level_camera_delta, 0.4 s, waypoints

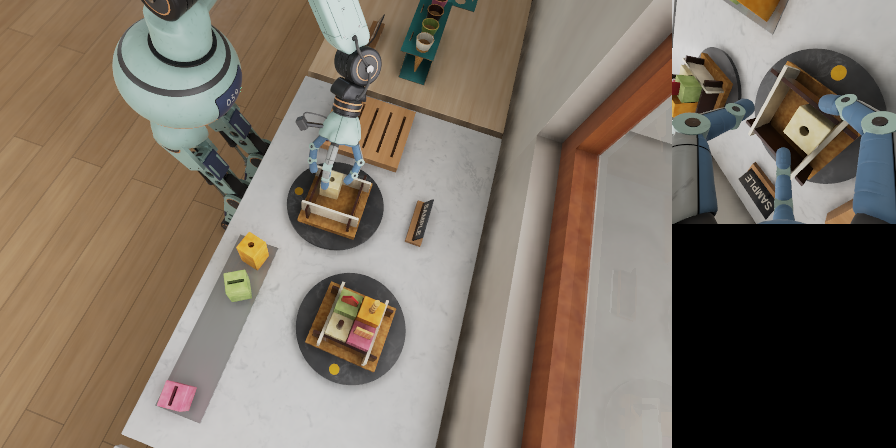R 42 800 475, -17 80 -58, 26 60 76, 75, tips 0 -43 147, 44 23 146, -38 21 147. Base. Camera 1734, 6 91 41, 100 -7 0

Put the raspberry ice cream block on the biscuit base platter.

R417480364500497501494t500501500i493498501m501500500 B500500500
